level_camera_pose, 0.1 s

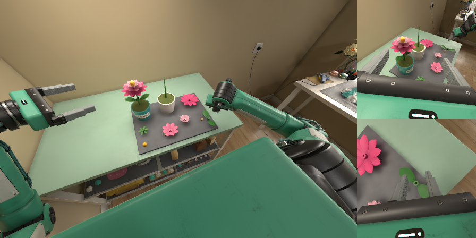R 202 481 458, 13 86 49, 95 2 -30, 36. L -305 250 278, 59 29 75, 75 14 -65, 110. Camera 1399, 0 79 61, 100 0 0
R550620364513586549595502470036 L424563320559529575575514435110

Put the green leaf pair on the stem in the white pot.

R546629363516588545595499467036 L424563319559529575575514435110
